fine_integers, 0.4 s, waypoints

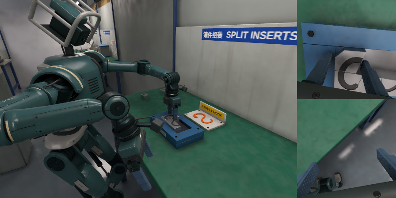R 363 -434 149, 33 -3 -94, -8 -100 0, 108. L 501 15 63, 1 1 -100, 30 -96 0, 54. Base. Camera 377 -794 514, 0 92 -39, 100 -2 -5
36325,-43431,14917,30779,-1292,5326,10785,50075,1472,6345,-30998,-4684,-171,5443,0,0,0

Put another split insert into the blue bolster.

36326,-43442,14924,30779,-1292,5329,10785,49532,2773,11294,-30963,-5083,-286,5743,1,-10,-2
